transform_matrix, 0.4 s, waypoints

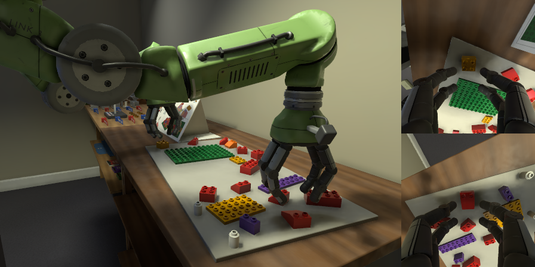R 494 -254 811, 0 0 -100, -96 27 0, 42, tips 18 -28 147, 18 29 147, -18 29 147, -18 -29 147. L 393 260 815, 5 -13 -99, 95 32 0, 42, tips 18 29 146, 18 -29 146, -18 -29 146, -18 29 146. Base. Camera 174 -596 1018, 37 90 -23, 93 -38 0
right matrix: -0.269 -0.963 -0.002 0.494 -0.963 0.269 0.003 -0.254 -0.003 0.003 -1.000 0.811; gripper: 0.042; thumb: 0.018 -0.028 0.147; index: 0.018 0.029 0.147; middle: -0.018 0.029 0.147; ring: -0.018 -0.029 0.147
left matrix: -0.320 0.946 0.047 0.393 0.937 0.323 -0.131 0.260 -0.140 0.002 -0.990 0.815; gripper: 0.042; thumb: 0.018 0.029 0.146; index: 0.018 -0.029 0.146; middle: -0.018 -0.029 0.146; ring: -0.018 0.029 0.146
base: 0.000 0.000 0.000

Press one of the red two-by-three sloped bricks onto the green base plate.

right matrix: -0.265 -0.964 0.001 0.494 -0.964 0.265 0.000 -0.254 -0.001 -0.001 -1.000 0.808; thumb: 0.018 -0.029 0.147
left matrix: -0.320 0.946 0.043 0.394 0.939 0.323 -0.122 0.265 -0.129 0.001 -0.992 0.817
